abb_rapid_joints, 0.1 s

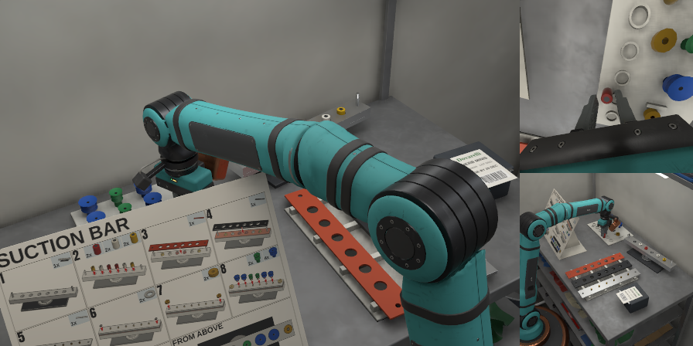R joints -2 10 94 -1 80 80, 743 21 41, -7 -1 -100, 98 21 -7, 31. Base. Camera -109 515 849, 64 -50 -59, -64 -76 -4
MoveAbsJ [-2.0,10.4,93.6,-0.7,79.7,80.2], vmax, fine, tool0;
g_MoveTo 30.6;
Set_base [0.0,0.0,0.0];

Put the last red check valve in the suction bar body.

g_MoveTo 0.0;
Set_base [0.0,-0.1,0.0];
